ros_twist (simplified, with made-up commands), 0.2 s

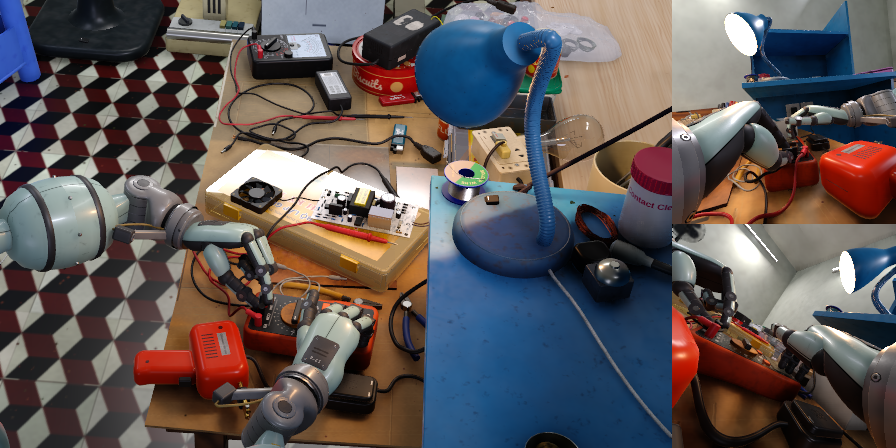R 659 40 35, 67 27 -69, 66 22 72, 0, tips 65 91 85, 23 60 117, 6 63 124, -12 58 118. L 618 158 53, -2 -78 -63, -58 52 -63, 0, tips 16 -39 124, 16 -57 126, 7 -44 68, -10 -41 61. Camera -59 -654 1029, 55 55 -62, 74 -67 6

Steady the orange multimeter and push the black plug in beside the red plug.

right_twist: {linear: {x: 0.000, y: 0.000, z: 0.000}, angular: {x: 0.00, y: 0.00, z: 0.00}}
right_gripper: {position: 0.000}
right_thumb: {thumb_x: 0.000, thumb_y: 0.000, thumb_z: 0.000}
right_index: {index_x: 0.000, index_y: 0.000, index_z: 0.000}
right_middle: {middle_x: 0.000, middle_y: 0.000, middle_z: 0.000}
right_ring: {ring_x: 0.000, ring_y: 0.000, ring_z: 0.000}
left_twist: {linear: {x: -0.001, y: -0.003, z: -0.007}, angular: {x: 0.00, y: 0.00, z: 0.00}}
left_gripper: {position: 0.000}
left_thumb: {thumb_x: 0.000, thumb_y: 0.000, thumb_z: 0.000}
left_index: {index_x: 0.000, index_y: 0.000, index_z: 0.000}
left_middle: {middle_x: 0.000, middle_y: 0.000, middle_z: 0.000}
left_ring: {ring_x: 0.000, ring_y: 0.000, ring_z: 0.000}
